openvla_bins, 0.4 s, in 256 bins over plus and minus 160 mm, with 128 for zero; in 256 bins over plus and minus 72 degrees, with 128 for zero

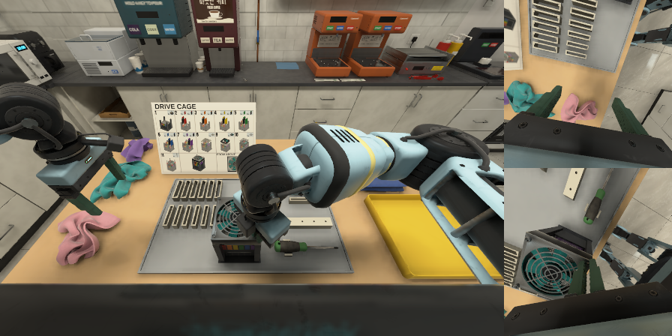R 15 154 407, 0 69 72, 63 56 -53, 7. L -347 57 421, -1 70 72, -1 72 -70, 93. Base. Head 0 46. Camera 587, 0 -69 -72

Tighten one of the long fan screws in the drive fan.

128 128 128 128 115 115 52 128 128 128 128 128 128 216 128 128 128 128 128
